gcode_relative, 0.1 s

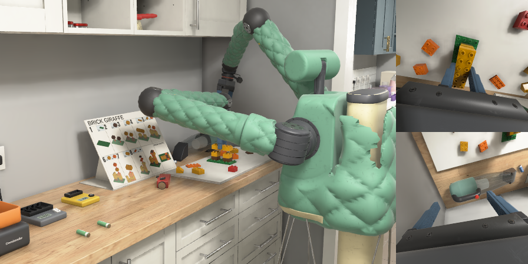R 732 -467 259, 11 14 -98, -1 99 14, 110. L 580 -190 91, 0 0 -100, 2 100 0, 30. Camera -545 1833 576, 52 -84 -18, -85 -53 0

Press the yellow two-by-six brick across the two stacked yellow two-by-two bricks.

T1 G91 G1 X0.3 Y-0.2 Z-0.3
T2 G91 G1 X0.0 Y-0.1 Z0.0 A0.0 B0.0 C0.0 S22.5
